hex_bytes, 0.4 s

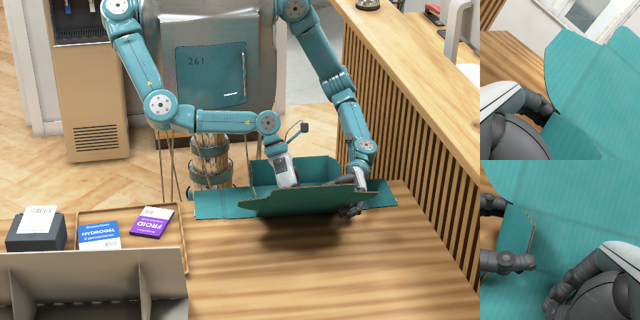R 149 1097 1603, 44 89 13, -9 19 -98, 0, tips 15 46 122, 22 50 125, 4 42 120. L 222 1066 1545, -84 17 -52, -54 -8 84, 80, tips 16 1 124, 21 -94 126, 4 -94 125. Base. Camera 1913, -1 52 85, 100 1 0

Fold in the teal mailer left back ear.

800800800800800800FFF8008008008008008008008008007F88247CF7EA7CB879B9880F6607DA7F391580180088C7F3800800800
